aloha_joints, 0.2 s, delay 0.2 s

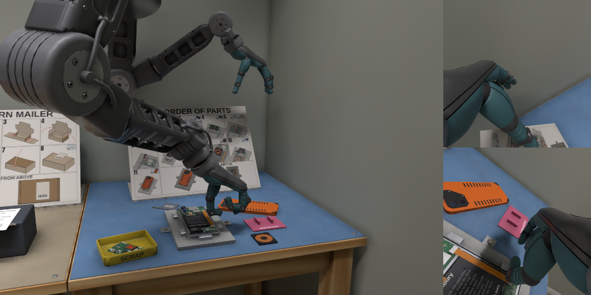R joints -27 18 -44 104 -43 -52 67, 228 -64 40, 0 0 -100, 100 -1 0, 14, tips 17 26 106, 17 68 108, 7 43 74, -10 41 66. L joints -11 19 -8 140 6 -89 20, 402 220 329, 0 0 -100, -100 0 0, 96, tips 15 12 123, 21 -106 124, 4 -106 125, -13 -107 122. Torso joints 589. Base. Camera -23 -805 368, 30 93 -20, 95 -30 1
[-0.195, 0.331, -0.143, 2.435, 0.109, -1.551, 0.342, 1.00, 0.015, 0.012, 0.123, 0.021, -0.106, 0.124, 0.004, -0.106, 0.125, -0.013, -0.107, 0.122, -0.480, 0.311, -0.775, 1.808, -0.753, -0.907, 1.166, 0.15, 0.017, 0.026, 0.106, 0.017, 0.068, 0.108, 0.007, 0.043, 0.074, -0.010, 0.041, 0.066, 0.589, 0.000, 0.000, 0.000]

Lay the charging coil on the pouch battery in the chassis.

[-0.195, 0.331, -0.143, 2.435, 0.109, -1.552, 0.342, 1.00, 0.015, 0.012, 0.123, 0.021, -0.106, 0.124, 0.004, -0.106, 0.125, -0.013, -0.107, 0.122, -0.383, 0.394, -0.708, 1.799, -0.566, -0.866, 1.093, 0.26, 0.016, 0.019, 0.106, 0.016, 0.075, 0.107, 0.007, 0.043, 0.075, -0.010, 0.041, 0.066, 0.589, 0.000, 0.000, 0.000]
